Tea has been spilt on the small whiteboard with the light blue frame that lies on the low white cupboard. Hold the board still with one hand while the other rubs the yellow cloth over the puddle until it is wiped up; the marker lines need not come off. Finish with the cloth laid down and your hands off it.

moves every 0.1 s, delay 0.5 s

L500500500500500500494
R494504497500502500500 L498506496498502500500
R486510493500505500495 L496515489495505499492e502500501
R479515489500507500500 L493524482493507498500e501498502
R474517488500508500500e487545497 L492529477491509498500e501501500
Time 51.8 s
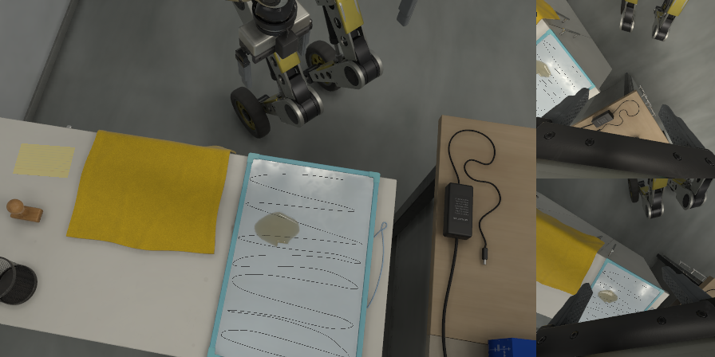C569 R498685378500600500583500556110e431643402 L565663393500600500583500556110e604638446

R481513491500506500500e491532500 L493524482492508499500e501504498
R493506496e496504504 L497511492
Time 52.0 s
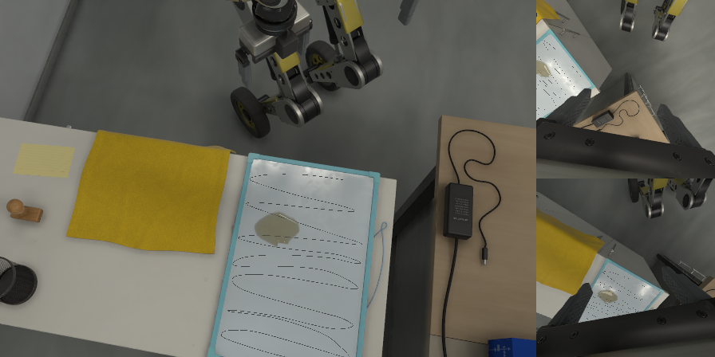C569 R497685377500600500583500555110e431645402 L564664392500600499583501555104e604639445

R498501500500501501500e497484509
Re498477511
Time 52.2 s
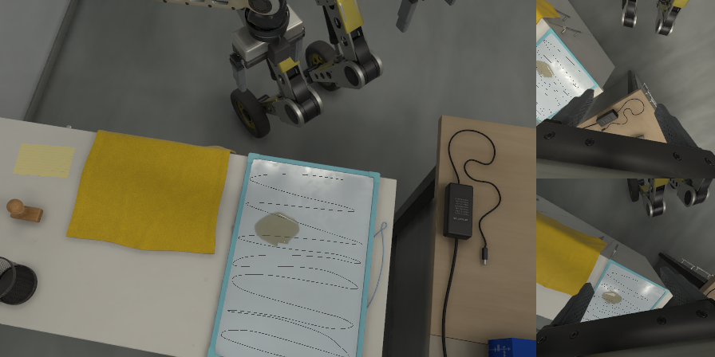C569 R493689375500600500586500551105e428653402 L563669389501600494586502551096e604638446

R499501500500500500497e499475513 L499501500500500500491
R492505496500502500500e497482515 L497511492497503499500
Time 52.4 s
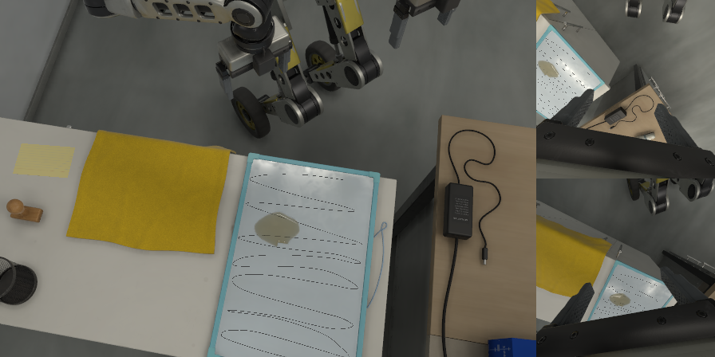C569 R488691373501600500588499547105e426658401 L562674385502599489589504546096e604639445

R481512490500506500495e492495516 L493524482492508498492
R474518486500509500500e490498518 L490532476490510498500
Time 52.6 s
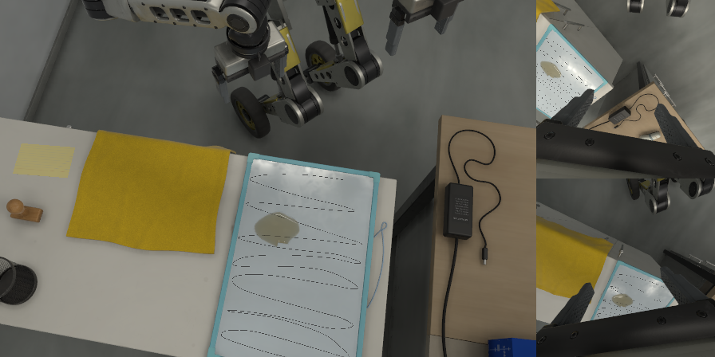C569 R488692373500600500589500546105e426660402 L561675384501599487590505544096e604639445

R473519487500509500500 L490534474489511498491
R473518487499509500500 L490534474489511498500
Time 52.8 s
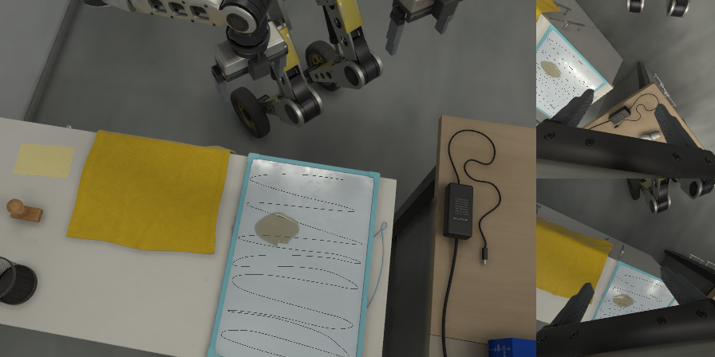C569 R487692373500600500589500546105e425652406 L561675384501599487590505544087e605639445

R473518487499509500495 L489533475489511498492
R473519487500509501500 L489533475489511498500
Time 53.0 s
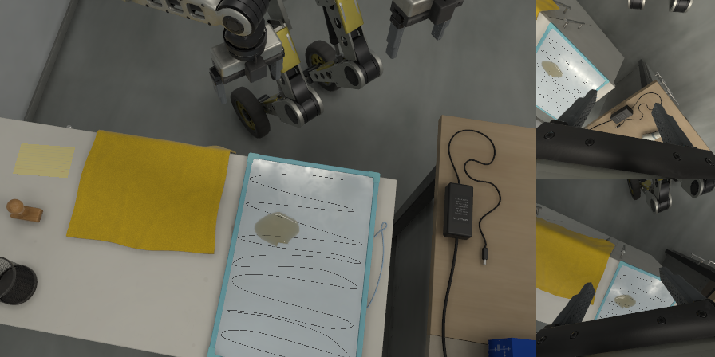C569 R483695371500600500591500542100e424651409 L560681380502598481592506539079e604642444

R473519487500509501497 L490533475489511498491
R474518487500509500500 L490533475489510498500
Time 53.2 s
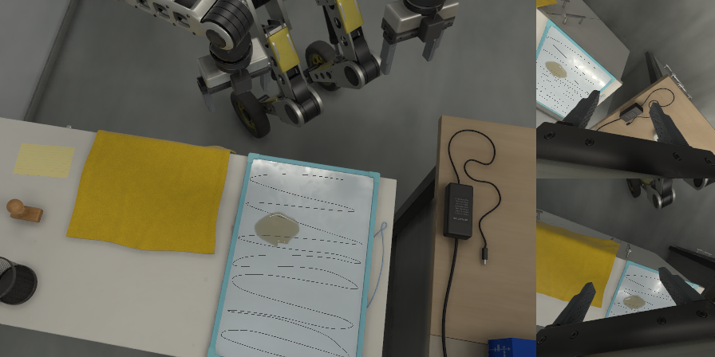C569 R478699368500600500594500535100e422650413 L557688375501596473595507531070e604646442

R474518487500509500500 L489533475488510498492
R473518486500509500500 L489533475489511498500
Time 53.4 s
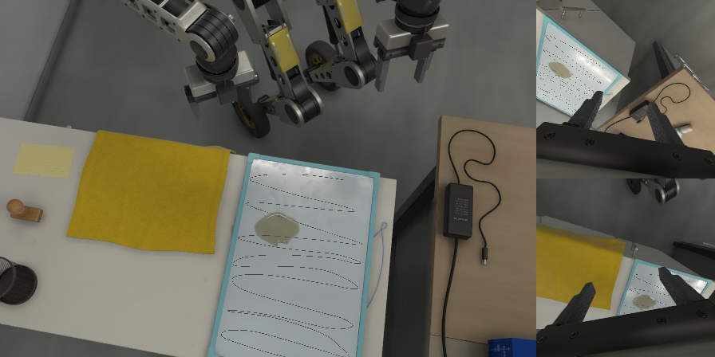C569 R472703365501600500596499529095e421648417 L555695369500594465597508522062e604650441

R473519487500509500495 L490533475489511498490
R473519487500509501500 L490532475488511498500
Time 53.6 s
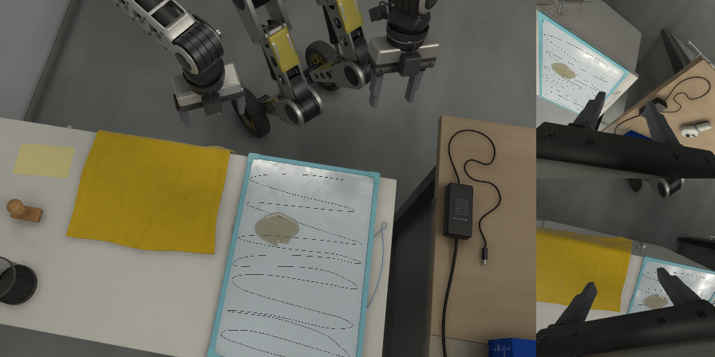C569 R467706363500600500597500524092e421648418 L553701365499592460598508516053e604652440

R474518487500509501497 L489532476488511498495
R474518487499509500500 L490535478490510498500
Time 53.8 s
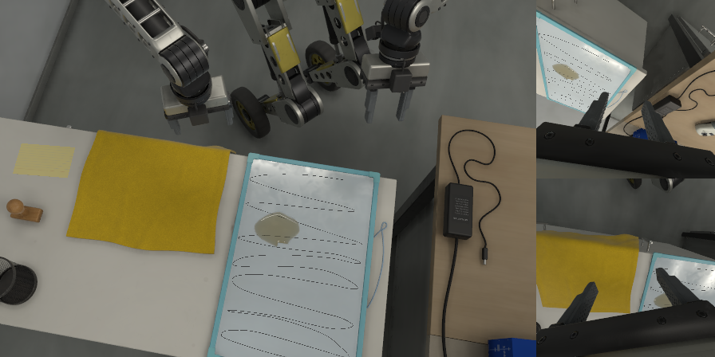C569 R460711359500600500599500515092e420647419 L550710358496587450600507505045e602659437

R473519487499509500496 L492539481492508498500
R474520487500510500500 L496537487494504499500
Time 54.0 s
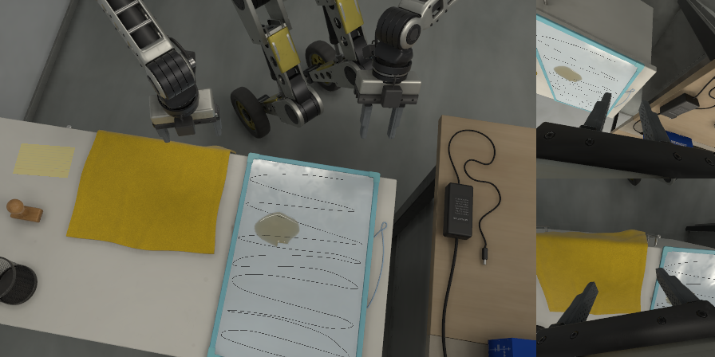C569 R454715356501600500600499508087e420648419 L548717353493583444600506496035e600664436

R475521487500512500500 L498532494
R478524489500510501500 L500524499
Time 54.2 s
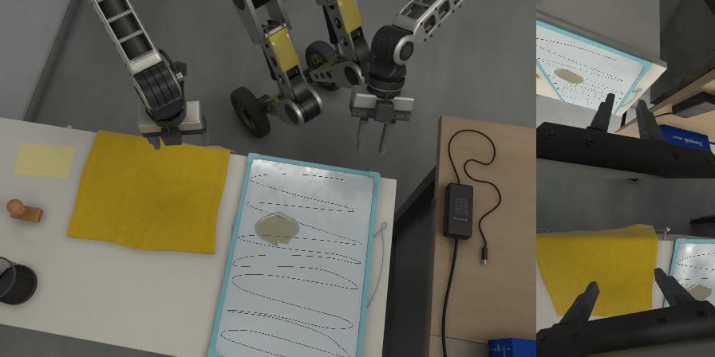C569 R448720354500600501600500501084e420649418 L545724347489578438599503487030e598669435

R482527492 L501518500500500500500
R488526494 L501514500
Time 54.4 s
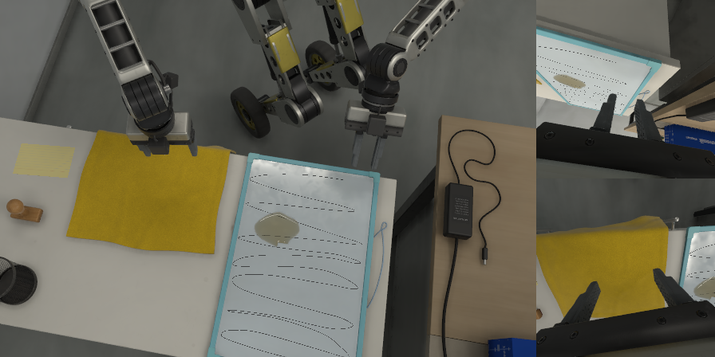C569 R443723352500600500600500496080e420649418 L544731344487575435598501482030e597672434

R494522497 L500512500
R498514499 L500507500
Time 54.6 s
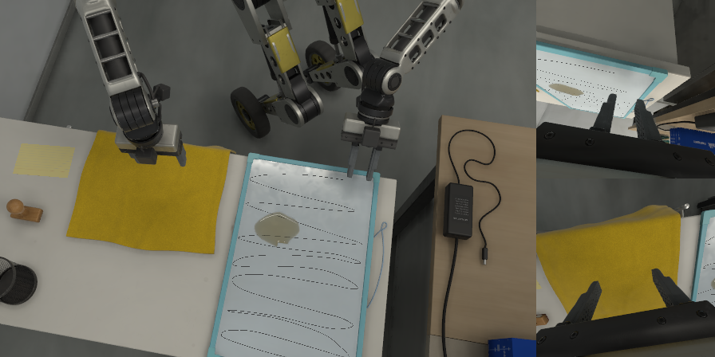C569 R436728348501600500599499486080e420652415 L543740342486572433598500479030e593680434

hold
L500507501
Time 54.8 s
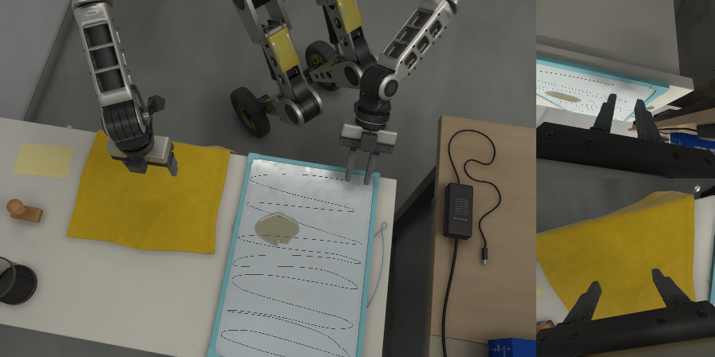C569 R432734346500600501598500482080e421654412 L543744342485572433598500479030e592683434

R500500500
hold
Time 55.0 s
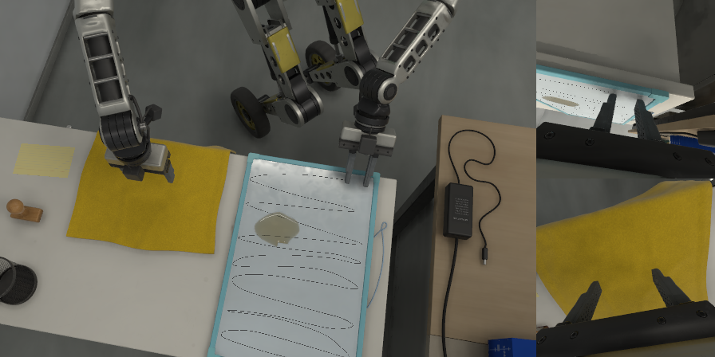C569 R431739345500600500598500482080e421656411 L543746342485572432598500479030e592684434

hold
hold
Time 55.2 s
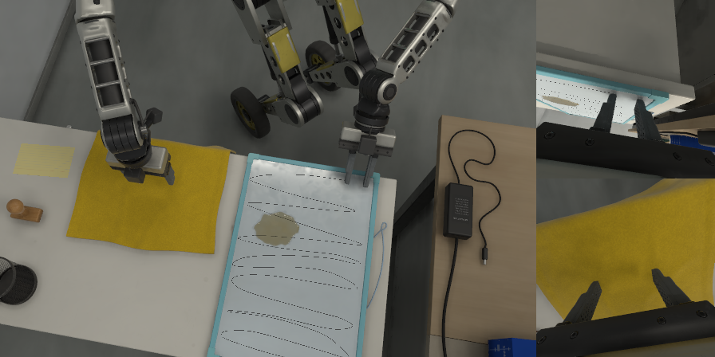C569 R431741345500600500598500482080e421657410 L543746342485572432598500479030e592684434

hold
hold
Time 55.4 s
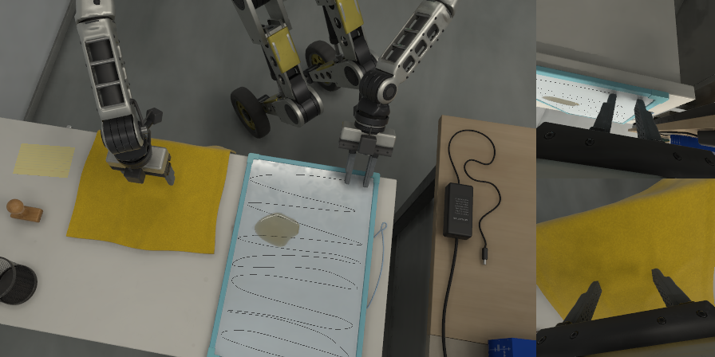C569 R431741346500600500598500482080e421657410 L543746342485571432598500479030e592684434

hold
hold
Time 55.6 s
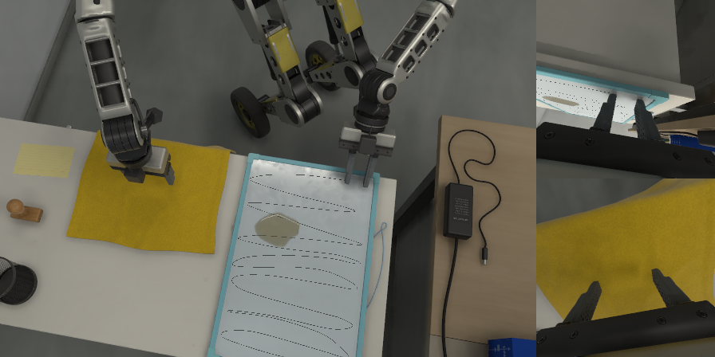C569 R431741346500600500598500482080e421657411 L543746342485571432598500479030e592684434

hold
hold
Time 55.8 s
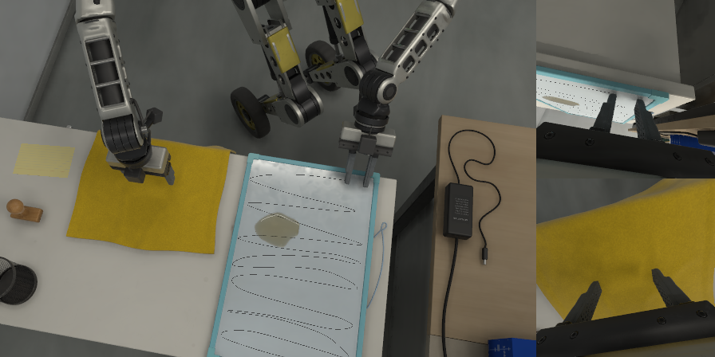C569 R431741346500600500598500482080e421657411 L543746342485571432598500479030e592684434

R500508499
R500516499
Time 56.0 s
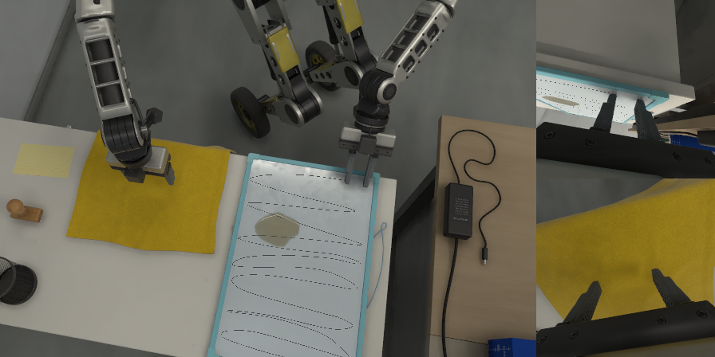C569 R431741346500600500598500482080e421657411 L543746342485571432598500479030e592684434

R500517499
R500514500
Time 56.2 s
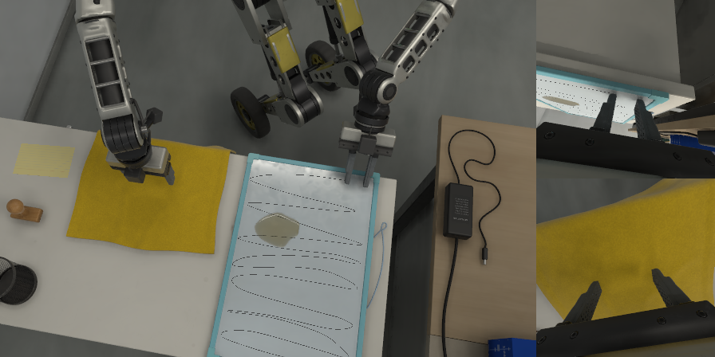C569 R431741346500600500598500482080e421657411 L543746342485571432598500479030e592684434

R500513500
R500512499
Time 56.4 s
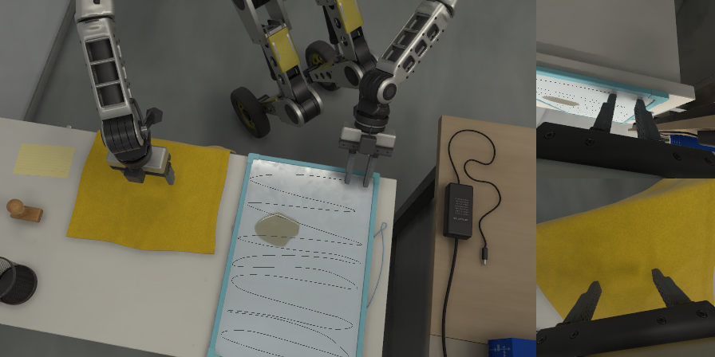C569 R431742345500600500598500482080e421657410 L543746342485571432598500479030e592684434

R500508500
R500508500500500500490
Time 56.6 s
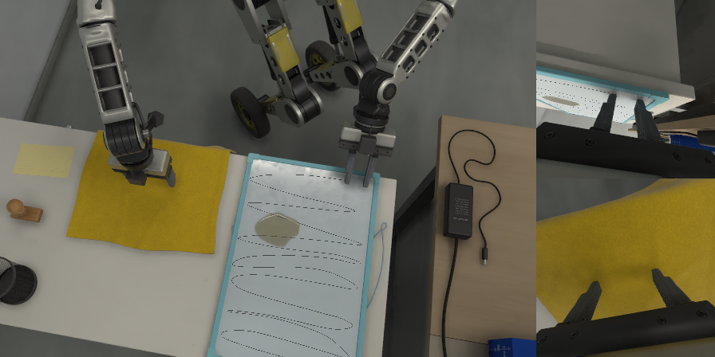C569 R431745345500600500598500482080e422659409 L543746342485571432598500479030e592684434

R500507500501500500490
R500507500501500500490
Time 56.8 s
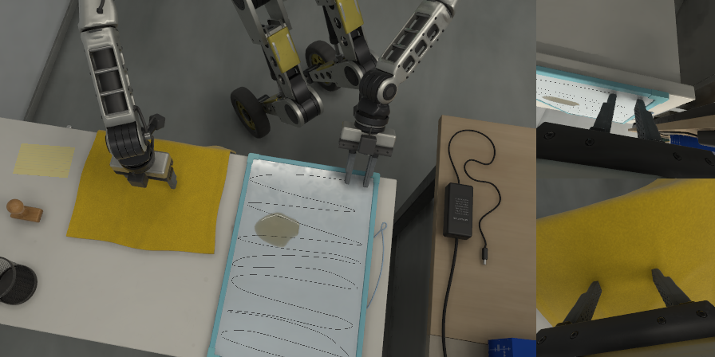C569 R430747346500600500598500482080e422659409 L543746342485571432598500479030e592684434

hold
hold
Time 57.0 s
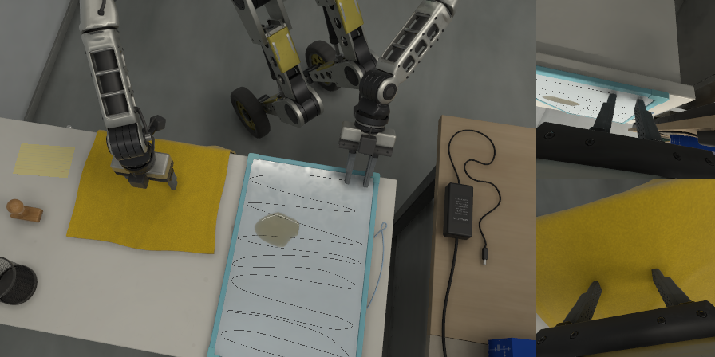C569 R430748345500600500598500482080e422660408 L543746342485571431598500479030e591684434

hold
R500507501501500500490
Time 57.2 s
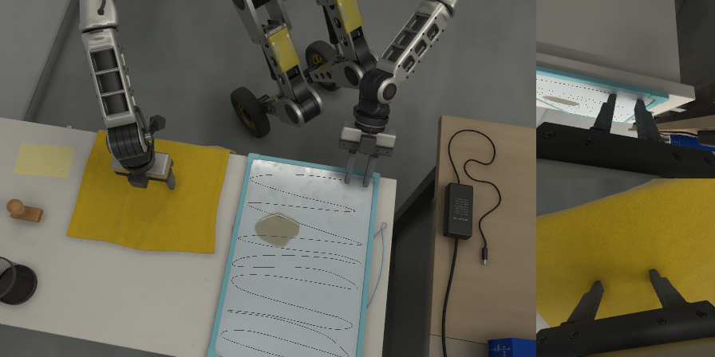C569 R430748345500600499598500482071e422659408 L543746342485571431598500479030e591684434

R500506501501500500490
R501506501501500500490
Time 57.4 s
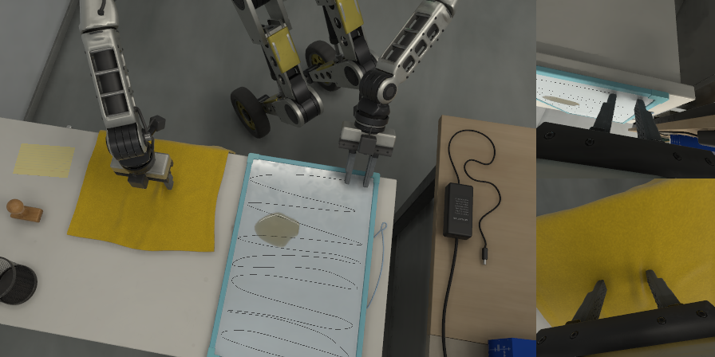C569 R430748345500600499598500482063e422660408 L543746342485571431598500479030e592684434

R501505501501500500490
R500505500501500500490
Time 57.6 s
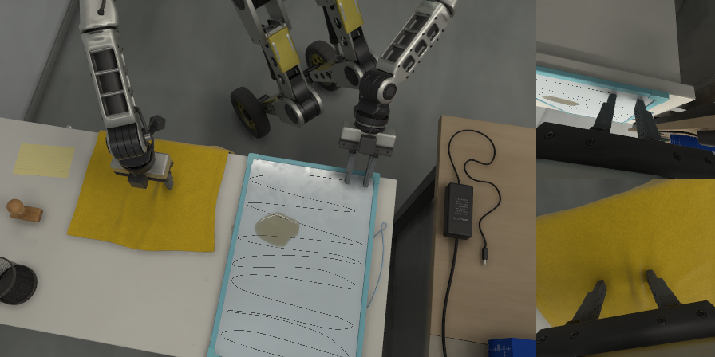C569 R430748345500600499598500482063e422660408 L543746342485571431598500479030e592684434

R500505500501500500490
R500505500501500500497
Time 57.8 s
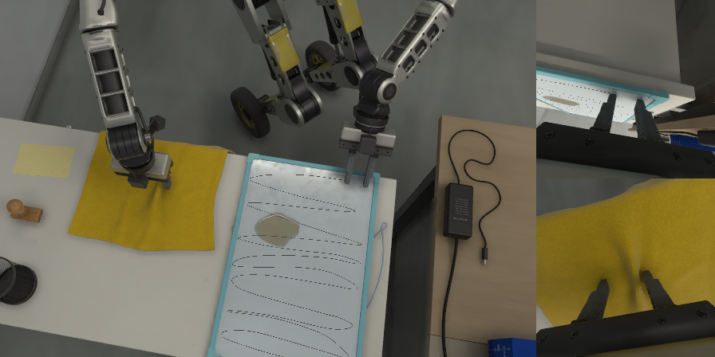C569 R430748345500600499598500481054e422660408 L543746342485571431598500479030e592684434

hold
hold
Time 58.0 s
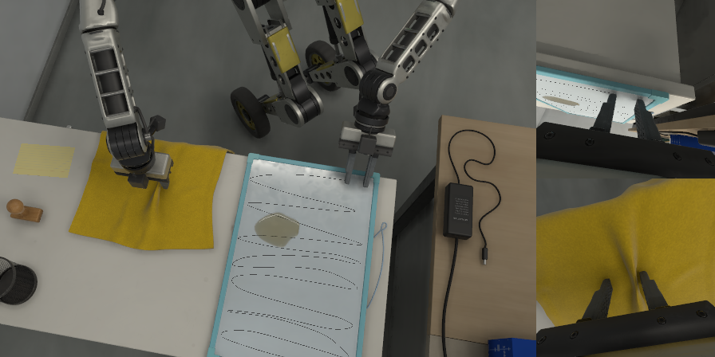C569 R430748345500600499598500481044e422660408 L543746342485571431598500479030e592684434

hold
R500505500500499500490
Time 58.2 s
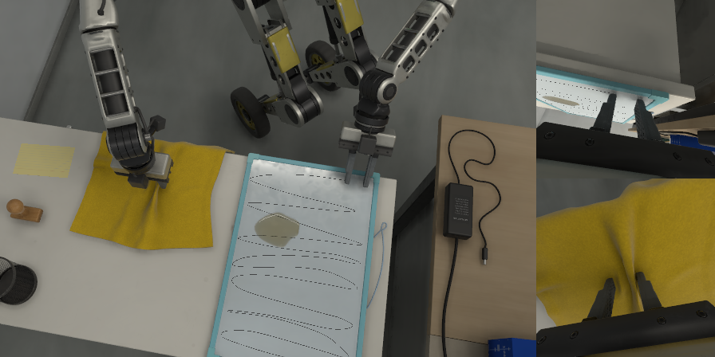C569 R430748345500600500598500481034e422660408 L543746342485571431598500479030e592684434

R500504500500499500490
R500504501501500500490
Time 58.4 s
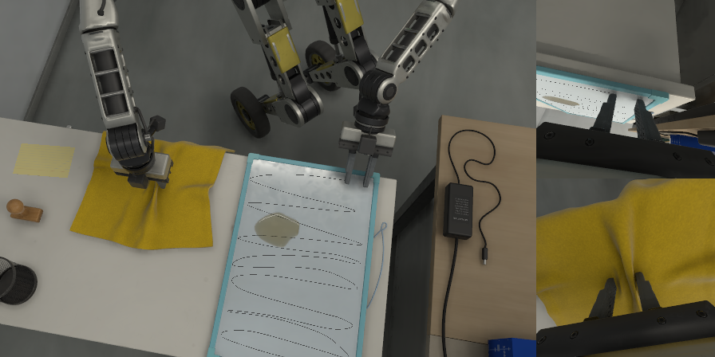C569 R430748345500600500598500481032e422660408 L543746342485571431598500479030e592684434

R501504501501500500490
R501504500501500500493
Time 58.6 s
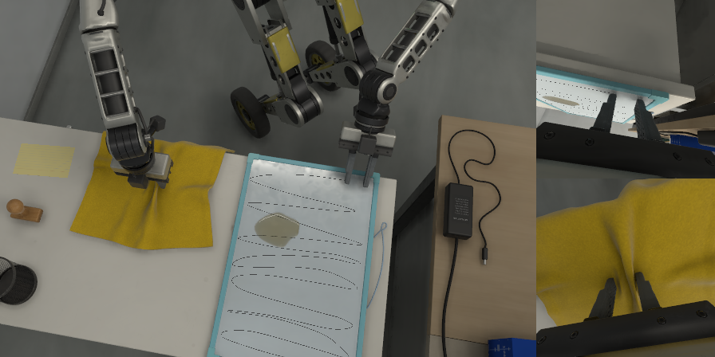C569 R430748345500600500598500481032e422660408 L543746342485571431598500479030e592684434

R501504500501500500493
hold
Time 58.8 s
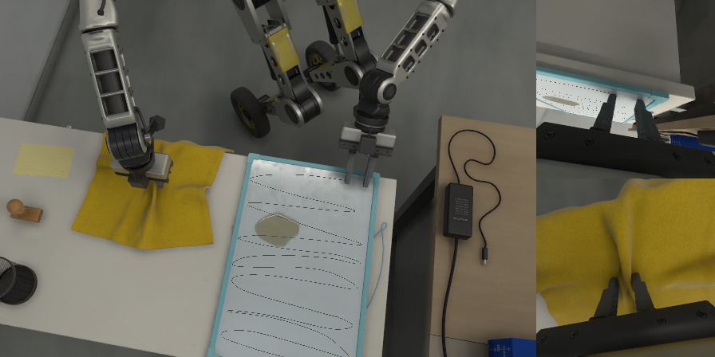C569 R430748345500600499598500482022e422660408 L543746342485571431598500479030e592684434

R500504500500500500500
hold
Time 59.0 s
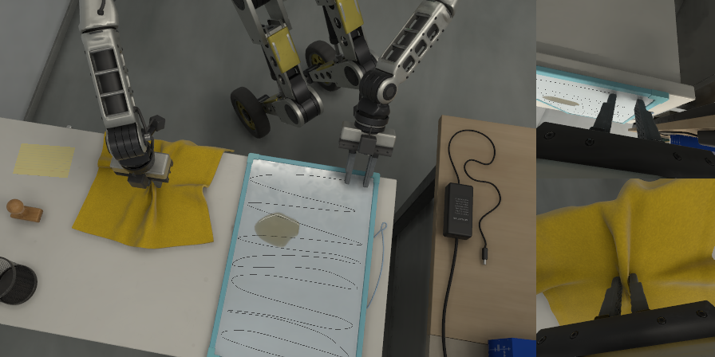C569 R430748345500600500598500482013e422660408 L543746342485571432598500479030e592684434

hold
R502493499
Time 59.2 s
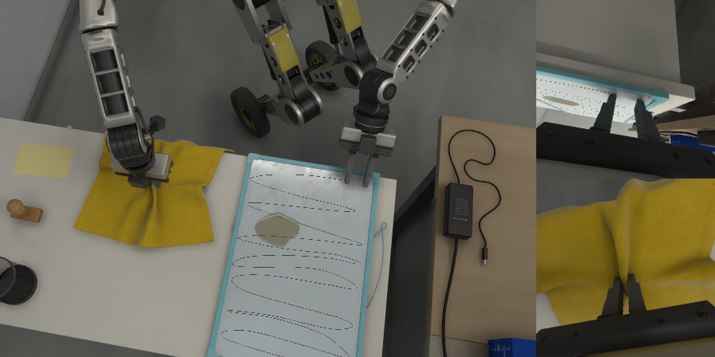C569 R430748345500600500598500482009e422660408 L543746342485571431598500479030e592684434

R505480498500499500500
R507465496498498500500
